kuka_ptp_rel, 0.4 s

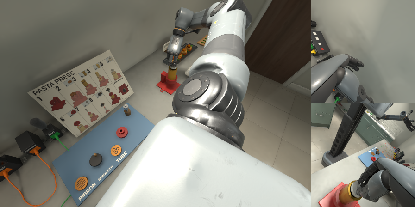R joints 50 97 -100 48 -25 96 27, 345 -631 208, 1 0 -100, -15 99 0, 7, tips 17 34 124, 24 58 125, 6 58 124, -14 43 56. L joints -18 51 38 127 -87 47 -94, 475 281 495, 50 -87 4, -82 -45 36, 96, tips 17 13 122, 29 -106 123, 6 -107 125, -18 -107 121. Torso joints 755. Base. Head -56 55. Camera 90 -60 679, 32 -47 -82, -83 -56 0

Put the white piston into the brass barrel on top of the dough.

R: PTP_REL {A1 -1.14, A2 -1.12, A3 -0.20, A4 -0.85, A5 0.81, A6 -0.67, A7 -0.78}
R: GRIP(0.0)
